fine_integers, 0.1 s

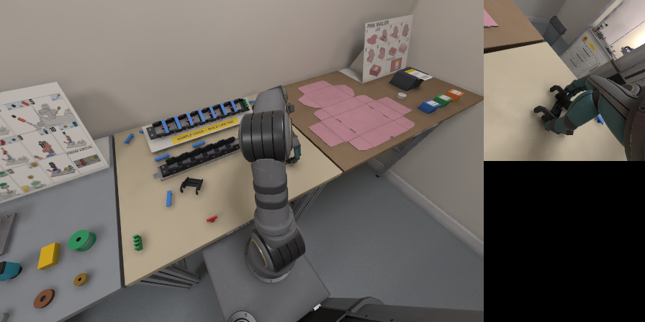R 307 -233 875, 0 0 -100, -100 -7 0, 58, tips 13 3 105, 18 73 105, 3 74 105. Base. Head -27 52. Camera 7 124 1375, 55 -29 -78, -46 -89 0
30672,-23326,87518,22942,-21430,29,5766,1307,335,10464,1792,7343,10524,333,7378,10517,0,0,0,-4772,9017

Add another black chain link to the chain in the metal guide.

30736,-23352,87497,22951,-21424,43,3889,1307,735,10464,1792,6843,10524,333,6878,10517,16,0,4,-4770,9016
